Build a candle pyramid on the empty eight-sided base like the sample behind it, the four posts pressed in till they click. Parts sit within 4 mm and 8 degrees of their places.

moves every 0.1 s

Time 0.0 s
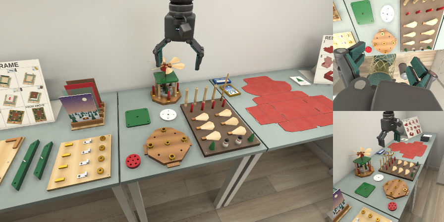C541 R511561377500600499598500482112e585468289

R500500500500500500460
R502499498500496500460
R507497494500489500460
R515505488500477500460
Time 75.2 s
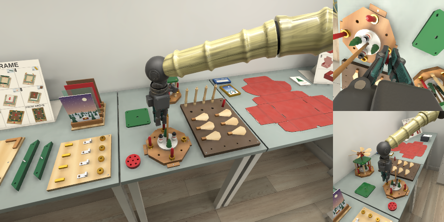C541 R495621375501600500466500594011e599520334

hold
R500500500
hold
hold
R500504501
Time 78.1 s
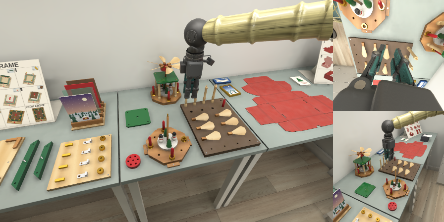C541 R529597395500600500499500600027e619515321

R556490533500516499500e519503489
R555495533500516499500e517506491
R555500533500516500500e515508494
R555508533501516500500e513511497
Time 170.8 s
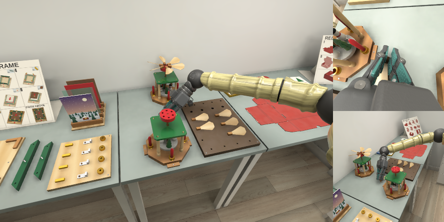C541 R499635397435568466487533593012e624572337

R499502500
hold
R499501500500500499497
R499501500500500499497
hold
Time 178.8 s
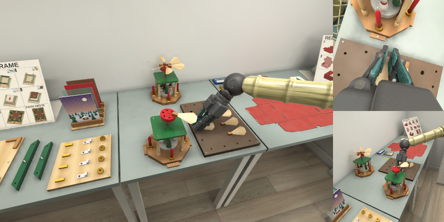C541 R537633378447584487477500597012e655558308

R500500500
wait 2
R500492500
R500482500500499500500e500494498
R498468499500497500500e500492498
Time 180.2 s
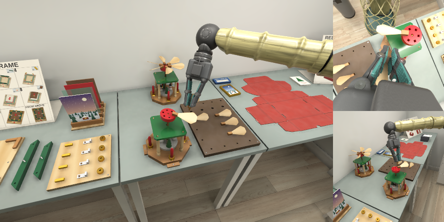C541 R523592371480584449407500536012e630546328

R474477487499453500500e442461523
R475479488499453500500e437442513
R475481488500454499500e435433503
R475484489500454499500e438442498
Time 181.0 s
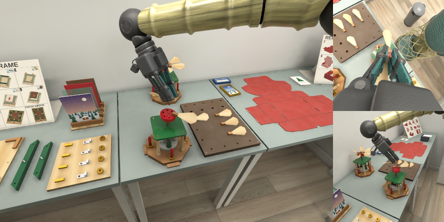C541 R502580362547583469446499416012e584511334

R486509494500475500500e491520514
R493513497500484500500e501537521
R497511500500492500500e503528515
R499507499
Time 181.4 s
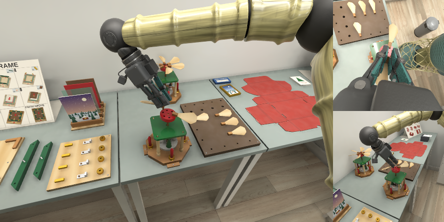C541 R498584360553583483470499405012e582521339

R499503498
R500502500
hold
hold
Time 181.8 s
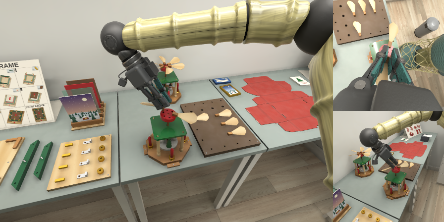C541 R498585360554583483470499405012e582521340

hold
hold
hold
R500500500501500501500
R500501500501500503500
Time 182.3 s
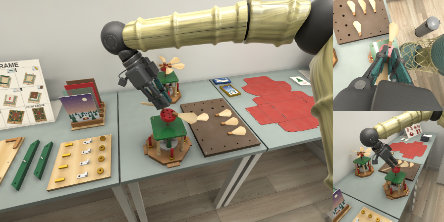C541 R498585360553583483470500405012e583521340

R500502500
R500504500
R499504499
R498504499
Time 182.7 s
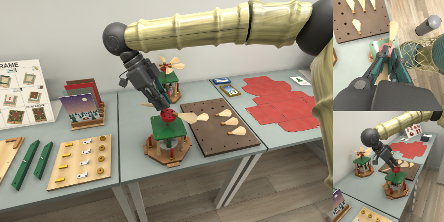C541 R498586360551584483470499405012e584522340

R499505500
R499505500e497495498
R499506500e496493497
R499506500e498497499
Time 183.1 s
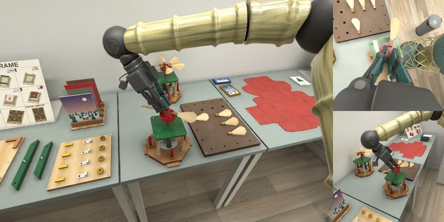C541 R498589360552584483470499405012e583520340

R500504500501501501500
R501501500501501502500
hold
R500499499500500501500
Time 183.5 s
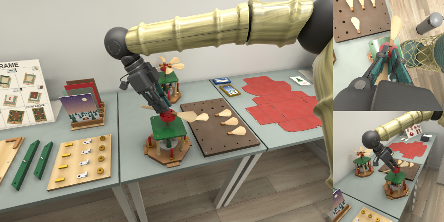C541 R498589360550585484469500405012e584521340

hold
hold
R500500500500500500508
hold
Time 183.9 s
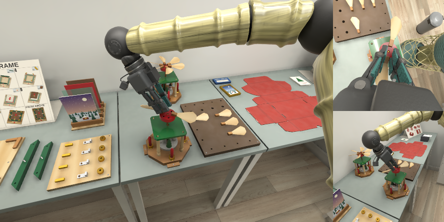C541 R498590360550585484469500405020e584521340

hold
hold
R500498500
R500491500
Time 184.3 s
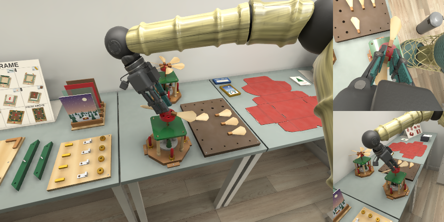C541 R498589360550585484469500405020e584521340

R501484501500502500504
R507482505500513500500e503480488
R513485510500526500500e509480486
R518493515500537500500e517492491
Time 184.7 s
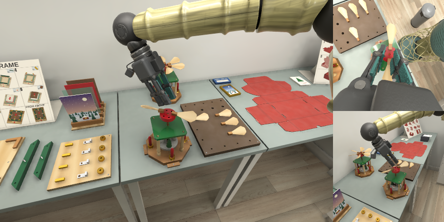C541 R502582363544585471446500416024e586514336

R521503518500542500500e523503495
R522511520500544500500e528507495
R522514519500544500500e531508494
R521516518500545500500e533509493
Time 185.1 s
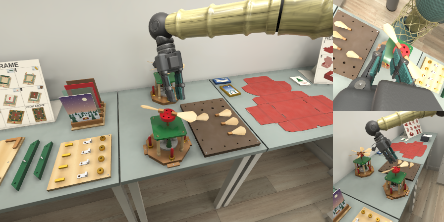C541 R511587371517585450406500467024e597516333

R521518519500544500500
R521521520499544501500
R521522520500544501500
R521524520500544500500
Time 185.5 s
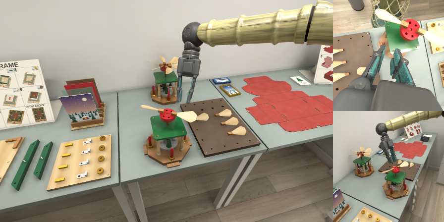C541 R520596380482584449405500533024e612520328

R521526520500544500500
R520531521500545500500e538509480
R521534521500544501500
R521539520501542501500
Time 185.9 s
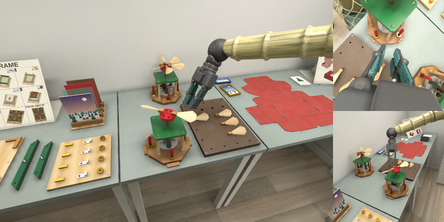C541 R529610389454584470445501584024e627524320

R518542518501537500500
R511537511501526500500
R506529506501514500500
R502518502501505500500
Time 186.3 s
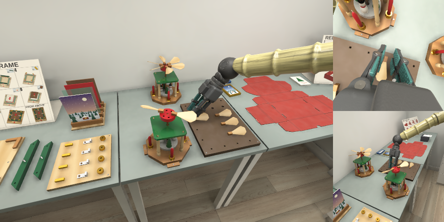C541 R534625393447584486476501597024e634526317

R500510500
R499505500
hold
R499501500
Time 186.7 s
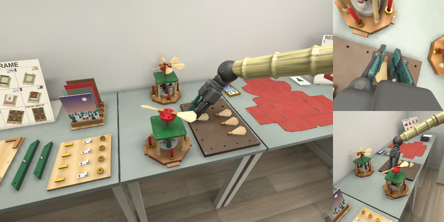C541 R534627393447584487476500597024e634527317

hold
hold
hold
R499507499499501499500
R499513499
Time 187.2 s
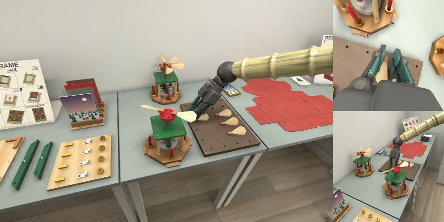C541 R533629393447584487477501597024e633527318

R499513499
R500509500
R500504500
R500502500
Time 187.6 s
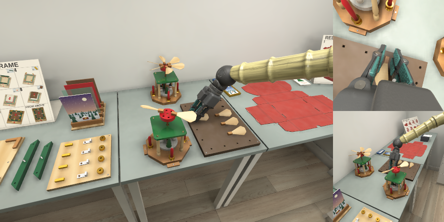C541 R533632393447584487477501597024e633529319

R500501500500500500485
hold
hold
hold
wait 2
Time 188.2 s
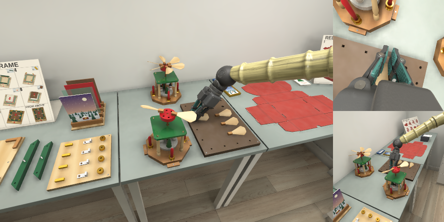C541 R533633393447584486477501597012e633529319

R500492499
R499483499
R497471497500499500500
R494463494500497500500
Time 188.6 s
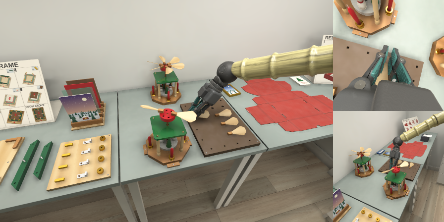C541 R533626392447584486476501597012e633526317

R489454488500494500500
R483448481499491500500e497480490
R478447475499488500500
R474450471500487501500
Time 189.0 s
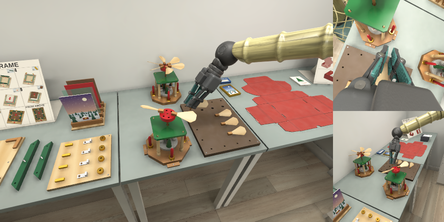C541 R527605385450584480465501594012e632517312

R471453468500485501500
R470456466499484501500
R469463465499483501500
R470471466499483501500
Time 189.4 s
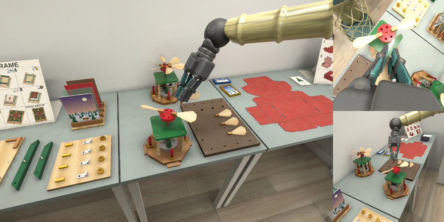C541 R514586371454584469444500583012e627509310

R475485472499487501500
R483497481499491501500
R492505491499495501500
R497506497
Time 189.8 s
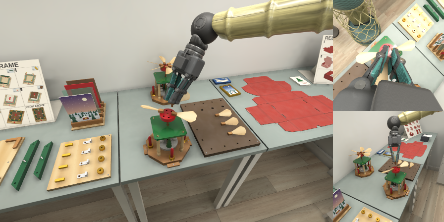C541 R507583362459583462433500574012e623507312

R499505499
hold
R500501501
hold
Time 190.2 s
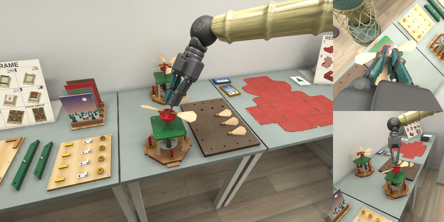C541 R507584362459583462433500574012e623508313

hold
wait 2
R499503499
R499506499500499499500
R500506499
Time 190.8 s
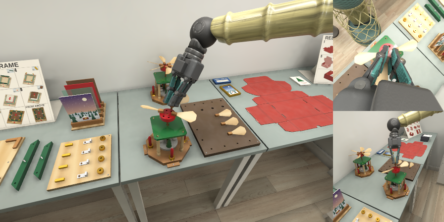C541 R506586362459583462432501574012e622508313

R500505500
R500504500
R500504500
R500505500
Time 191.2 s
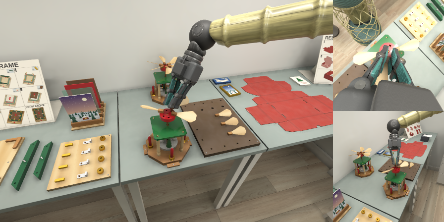C541 R506588362459583462432501574012e622509314

R500505500500499500500
R500505500
R500505501
hold
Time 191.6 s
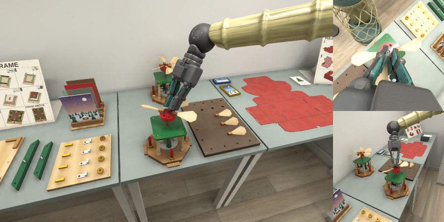C541 R507590362460583461432501573012e622510315

hold
hold
R500500499500500500510
R500500499500500500508
